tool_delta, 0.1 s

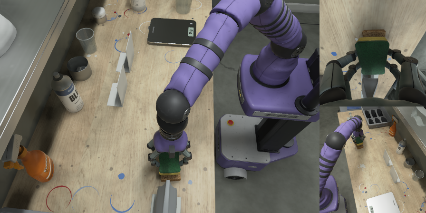R 22 691 238, -2 99 -13, 100 2 4, 55, tips 18 -36 147, 18 35 147, -18 35 147, -18 -35 147. Camera 1665, -1 85 52, 100 1 0

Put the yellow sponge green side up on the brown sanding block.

R502502517499500500485t500502500i500496500m500497500r500503500
